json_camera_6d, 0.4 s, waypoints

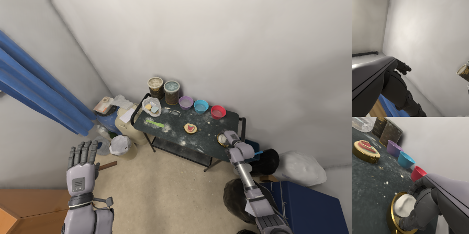R 349 156 868, -3 30 95, -14 -95 30, 57, tips 14 7 124, 23 78 125, 5 79 125, -12 43 56, -28 40 51. L -329 154 478, -30 -44 85, -11 90 43, 96, tips 15 12 123, 26 -105 124, 5 -106 125, -16 -106 122, -40 -102 103. Base. Head -10 58. Camera 852, 0 -53 -85
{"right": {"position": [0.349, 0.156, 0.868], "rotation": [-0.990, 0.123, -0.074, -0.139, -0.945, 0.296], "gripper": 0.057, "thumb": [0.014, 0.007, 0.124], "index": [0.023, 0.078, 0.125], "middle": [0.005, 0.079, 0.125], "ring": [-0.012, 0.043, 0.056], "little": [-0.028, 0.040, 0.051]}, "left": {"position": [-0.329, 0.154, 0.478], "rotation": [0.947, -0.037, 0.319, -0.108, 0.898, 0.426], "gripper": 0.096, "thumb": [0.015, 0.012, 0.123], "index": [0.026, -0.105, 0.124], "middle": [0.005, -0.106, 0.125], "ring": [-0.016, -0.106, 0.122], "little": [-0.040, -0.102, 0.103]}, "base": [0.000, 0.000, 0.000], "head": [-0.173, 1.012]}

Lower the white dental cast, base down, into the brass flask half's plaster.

{"right": {"position": [0.349, 0.155, 0.868], "rotation": [-0.990, 0.124, -0.071, -0.139, -0.945, 0.297], "gripper": 0.064, "thumb": [0.015, 0.008, 0.124], "index": [0.024, 0.086, 0.125], "middle": [0.005, 0.086, 0.125], "ring": [-0.012, 0.041, 0.065], "little": [-0.027, 0.038, 0.059]}, "left": {"position": [-0.329, 0.153, 0.478], "rotation": [0.947, -0.040, 0.318, -0.102, 0.903, 0.418], "gripper": 0.096, "thumb": [0.015, 0.012, 0.123], "index": [0.026, -0.105, 0.124], "middle": [0.005, -0.106, 0.125], "ring": [-0.016, -0.106, 0.122], "little": [-0.040, -0.102, 0.103]}, "base": [0.000, 0.000, 0.001], "head": [-0.171, 1.013]}
